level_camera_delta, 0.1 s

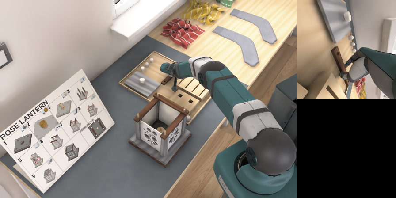R 111 1178 1135, 34 82 45, -79 -1 61, 8, tips 15 31 124, 15 63 126, 7 44 68. Base. Camera 1197, -1 77 64, 100 1 0

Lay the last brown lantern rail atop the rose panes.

R501488499499500500492t500506499i501492498m500500497 B500500500
